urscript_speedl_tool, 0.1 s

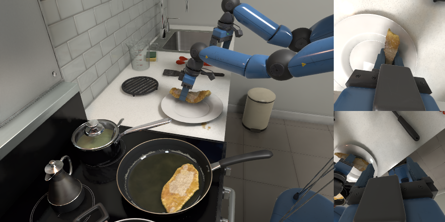R 230 418 1054, -13 99 5, 74 6 67, 94. L 62 555 907, -27 96 6, 24 0 97, 25. Camera 585, -1 58 82, 100 2 0

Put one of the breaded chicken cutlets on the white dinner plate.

speedl(in_tool([0.000, 0.000, 0.000, 0.00, 0.00, 0.00]), a=5) # right
rq_move(0) # right
speedl(in_tool([0.000, 0.009, 0.003, 0.00, 0.00, 0.00]), a=5) # left
rq_move(78) # left
